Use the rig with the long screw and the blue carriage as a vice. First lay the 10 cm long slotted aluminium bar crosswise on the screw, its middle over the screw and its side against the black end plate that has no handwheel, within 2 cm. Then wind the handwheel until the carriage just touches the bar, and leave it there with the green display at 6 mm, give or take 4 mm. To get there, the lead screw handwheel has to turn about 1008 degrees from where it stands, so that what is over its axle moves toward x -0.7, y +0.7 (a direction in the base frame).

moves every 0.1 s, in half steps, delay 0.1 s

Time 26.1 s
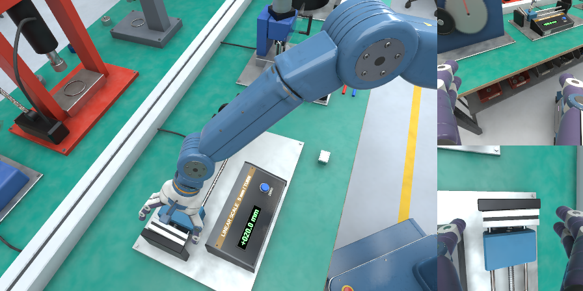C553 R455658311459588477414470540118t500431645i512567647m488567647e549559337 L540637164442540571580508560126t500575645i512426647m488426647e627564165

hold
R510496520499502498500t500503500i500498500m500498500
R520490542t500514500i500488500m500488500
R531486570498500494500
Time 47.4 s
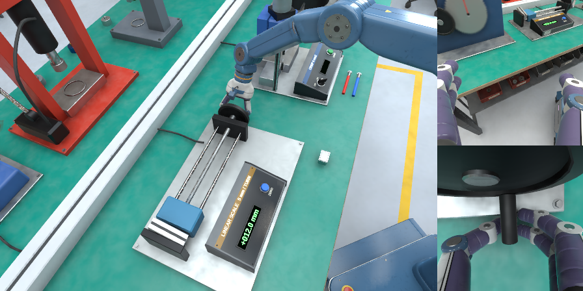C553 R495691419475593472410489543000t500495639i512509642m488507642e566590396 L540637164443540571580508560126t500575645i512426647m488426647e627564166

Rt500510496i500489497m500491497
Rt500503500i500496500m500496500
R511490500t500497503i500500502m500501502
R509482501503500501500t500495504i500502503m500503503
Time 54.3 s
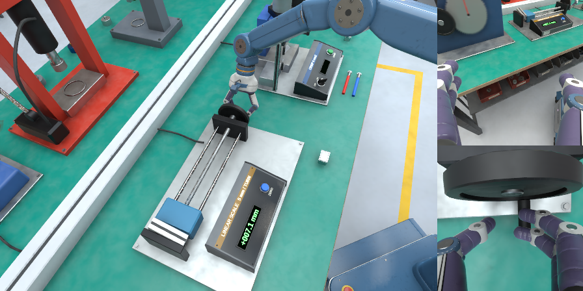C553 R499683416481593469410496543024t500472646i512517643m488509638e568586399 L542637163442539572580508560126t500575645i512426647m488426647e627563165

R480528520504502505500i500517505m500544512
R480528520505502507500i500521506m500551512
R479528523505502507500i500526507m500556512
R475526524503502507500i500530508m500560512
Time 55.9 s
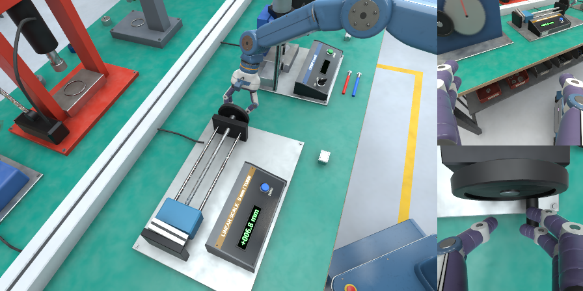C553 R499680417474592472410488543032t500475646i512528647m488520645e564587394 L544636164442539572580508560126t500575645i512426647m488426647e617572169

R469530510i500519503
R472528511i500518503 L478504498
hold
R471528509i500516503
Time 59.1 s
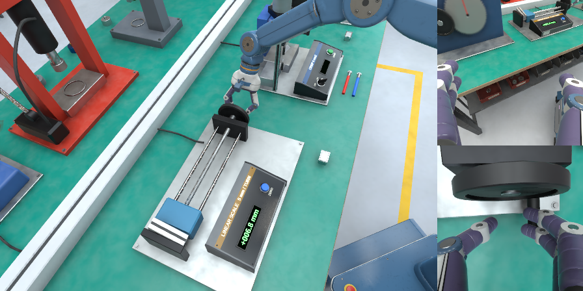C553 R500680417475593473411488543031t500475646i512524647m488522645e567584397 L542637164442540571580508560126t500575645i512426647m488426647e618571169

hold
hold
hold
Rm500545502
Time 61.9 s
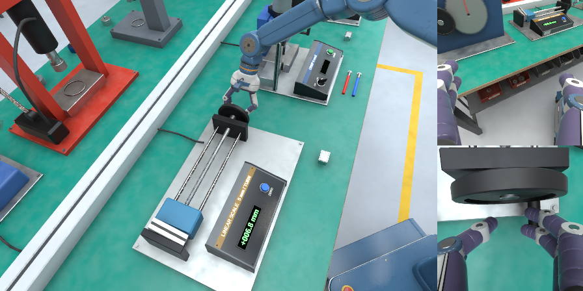C553 R499680416474592472411488544032t500475646i512527647m488522644e580582408 L541637163442539572580508560126t500575645i512426647m488426647e627564166

Rm500545502
R511500506i500497500m500544502
hold
hold
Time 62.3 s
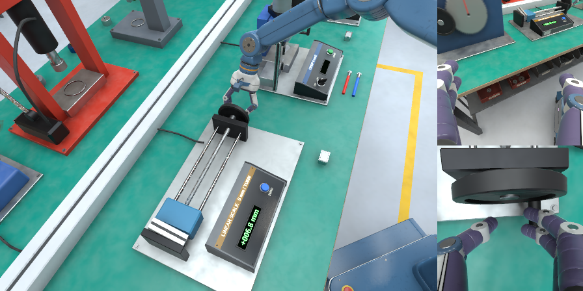C553 R499680416474592472411488544031t500475646i512524647m488522645e580582408 L541637163442539572580508560126t500575645i512426647m488426647e627564166

Rm500543502
Rm500542502
hold
hold
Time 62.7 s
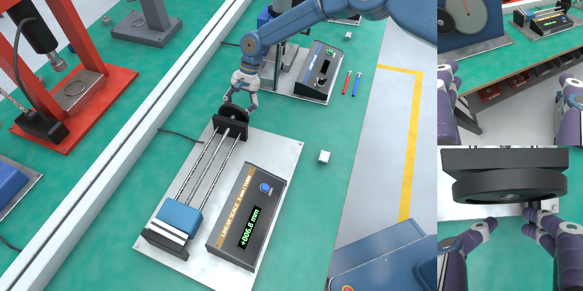C553 R499679416474592472411488544031t500475646i512524647m488522645e580582408 L541637163442539572580508560126t500575645i512426647m488426647e627564166

Rm500541502
R511498506
hold
R513496506500496496500m500540503
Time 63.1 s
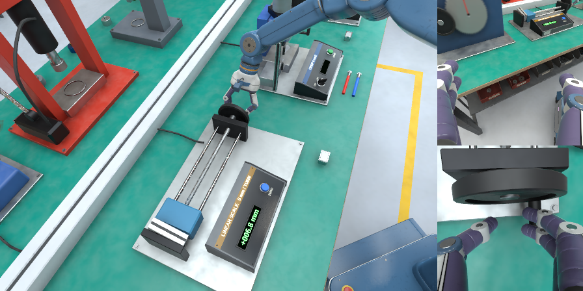C553 R499679416474592472411488544031t500475646i512524647m488522645e580582408 L541637163442540572580508560126t500575645i512426647m488426647e627564166

R515494505
R515492505m500538502
R515492505500498496500
R515492505
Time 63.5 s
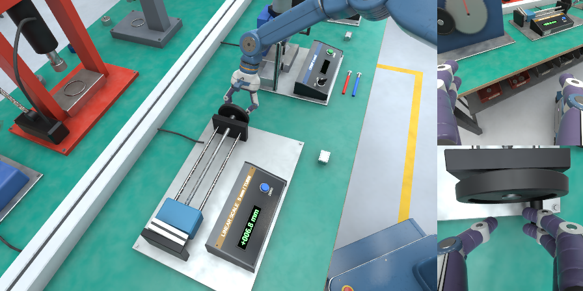C553 R500679416476593471411490544032t500475646i512523647m488525647e581582409 L541637163442540572580508560126t500575645i512426647m488426647e627564166

R515492505500498496500m500535501 L501498502
R517490504m500534501
R517488504499500496500m500532501
R516488502
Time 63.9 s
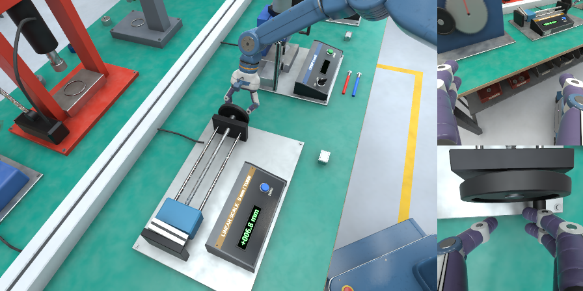C553 R501678415478593471410492543034t500475646i512523647m488529648e581582409 L540637163442540572580508560126t500575645i512426647m488426647e627564166

R516488502499500496500m500528500
R516486502m500526500
R516486502499500496500m500523500 L503498503
R518484502m500520500
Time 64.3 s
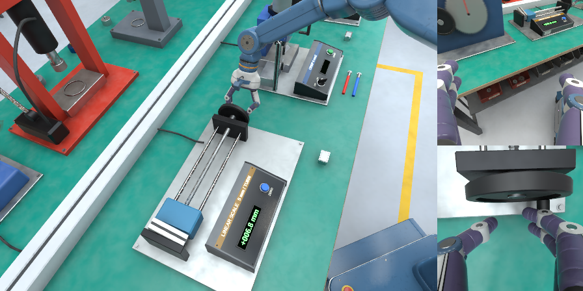C553 R501678415480593470410495543036t500475646i512523647m488533649e581582409 L540637163443540572580508560126t500575645i512426647m488426647e627564166

Rm500517500
Rm500514500
R516488502m500511500
Rm500509500
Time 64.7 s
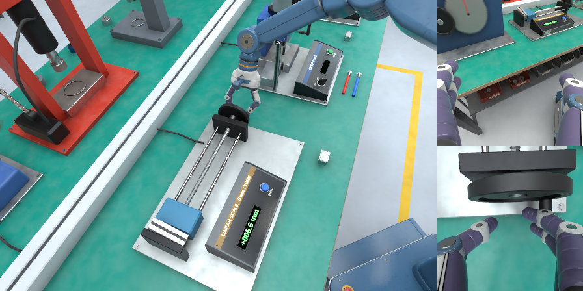C553 R502677415482593470409496542037t500475646i512523647m488535649e581582409 L540637164443540572580508560126t500575645i512426647m488426647e627564166

Rm500507500
R518486502498502501500t500495500i500505500m500510499
R518474502497502497500m500509499
R517462504498502494500m500508499
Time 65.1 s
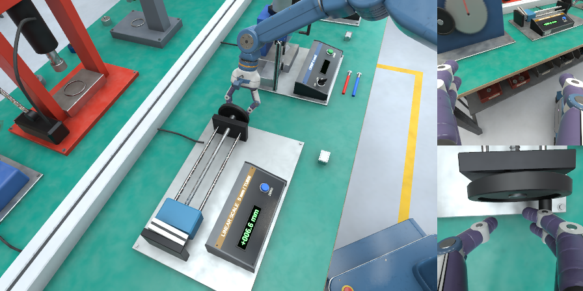C553 R502677415482593469410497543041t500473646i512525647m488536648e582582409 L540637164443540572580508560126t500575645i512426647m488426647e627564166

R516456502498500494500m500505499
R515454501i500501499m500497499
R508458503501502502500m500490499
R504468509503502507500m500489500
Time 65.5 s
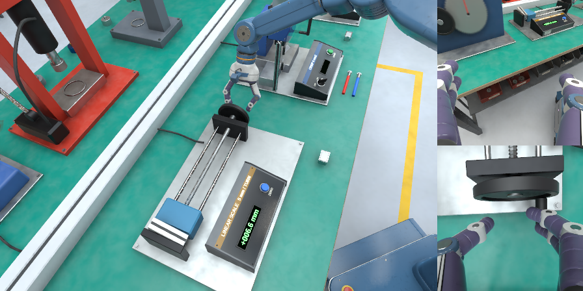C553 R501670416484593468410500543047t500470646i512528647m488539647e582580409 L540637164443540572580508560126t500575645i512426647m488426647e627564166

R497480510506500515500m500492500
R495490510509500518500
R495494510510500520500m500498500
R497494508509500518500
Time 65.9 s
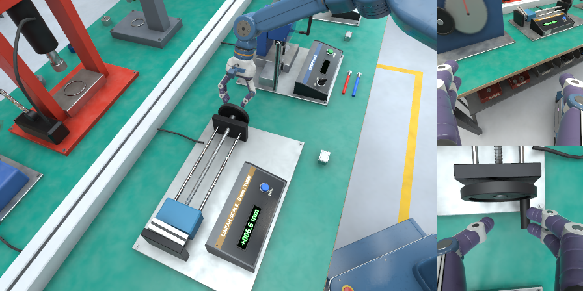C553 R496669419475593472410489543042t500470646i512529646m488530647e584582410 L540637164443540571580508560126t500575645i512426647m488426647e627564166

R505490502504502511500
hold
R522488496501500502500
hold
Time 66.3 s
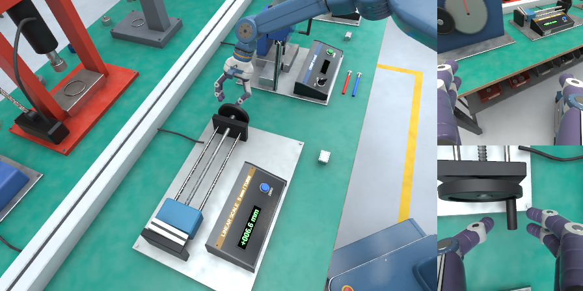C553 R493670421469591475412482543042t500470646i512529646m488529647e584582411 L540637164443540571580508560126t500575645i512426647m488426647e627564166

R522486496
R520488497 L508496499
R518498497
R516510496501500502500
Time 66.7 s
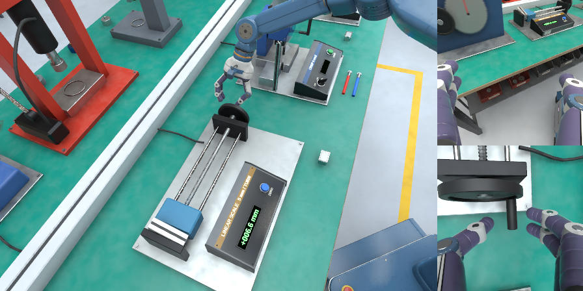C553 R493670421469591475411481542042t500470646i512529646m488529647e583582410 L540637164443540571580508560126t500575645i512426647m488426647e627564166

R512518498
R508524499503502503500
R506526500
R506524500
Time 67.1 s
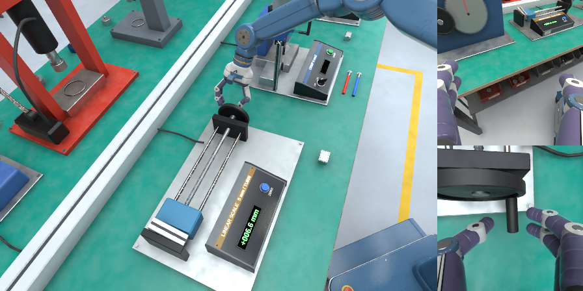C553 R492677421467591476412480543042t500470646i512529646m488529647e576582405 L540637164443540571580508560126t500575645i512426647m488426647e627564166

R506520500
R504516500501500502500
R506506500
R510496498
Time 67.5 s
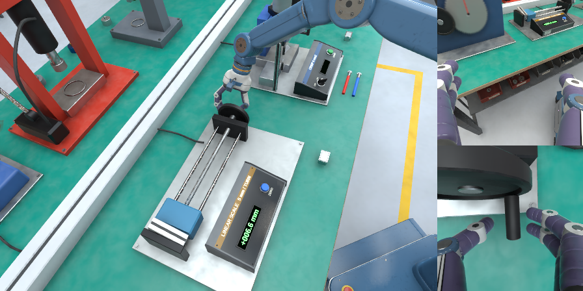C553 R491683421467591476412479542042t500470646i512529646m488529647e570584401 L540637164443540571580508560126t500575645i512426647m488426647e627564166

hold
hold
R508498503502502499500t500507500i500495501m500493500
R502508506t500513500i500489501m500487500
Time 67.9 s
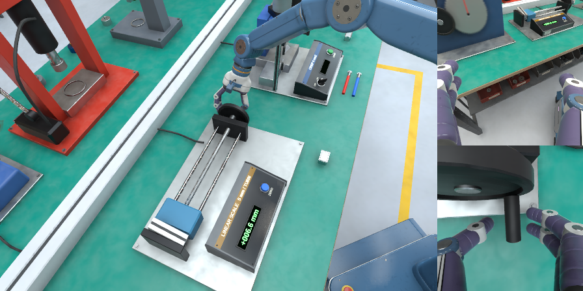C553 R490684421467591476412479542042t500470646i512529646m488529647e570585400 L540637164443540571580508560126t500575645i512426647m488426647e627564166

R503506501t500513500i500488500m500487500
Rt500502499i500498499m500498499
Rt500508497i500493498m500493498
Rt500503500i500495500m500496500 L511496500
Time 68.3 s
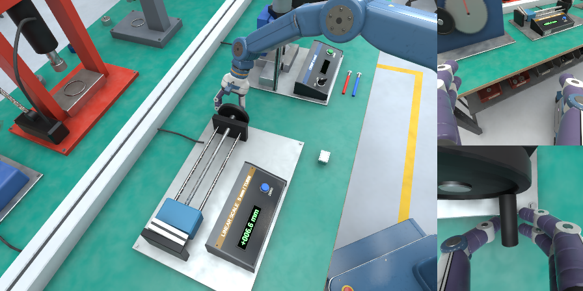C553 R489686422467591476412479543021t500481645i512519646m488519647e567587398 L540637164443540571580508560126t500575645i512426647m488426647e627564166

Rt500508498i500494499m500493499
Rt500514494i500489496m500488496
Rt500499500i500501500m500501500
Rt500502500i500497500m500497500
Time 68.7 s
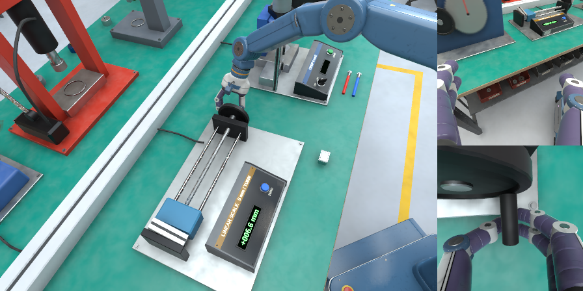C553 R489686422467591476412479543000t500493641i512510644m488509644e567587398 L540637164443540571580508560126t500575645i512426647m488426647e627564166

R513490499t500492504i500504502m500505502
R513488499
R507482502i500502501m500503501
R503476503m500502501
